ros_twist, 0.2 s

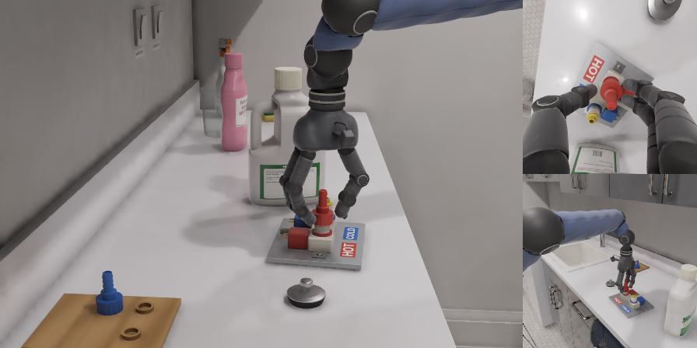R 748 -331 85, 0 0 -100, 81 58 0, 42, tips 0 -33 176, 15 31 178, -15 32 178. Base. Camera 506 693 469, 31 -90 -29, -94 -33 0

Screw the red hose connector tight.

twist: {linear: {x: 0.004, y: -0.002, z: 0.002}, angular: {x: 0.00, y: 0.01, z: 1.82}}
gripper: {position: 0.042}
thumb: {thumb_x: 0.000, thumb_y: 0.000, thumb_z: 0.000}
index: {index_x: 0.000, index_y: 0.000, index_z: 0.000}
middle: {middle_x: 0.000, middle_y: 0.000, middle_z: 0.000}
cmd_vel: {linear: {x: 0.000, y: 0.000}, angular: {z: 0.00}}
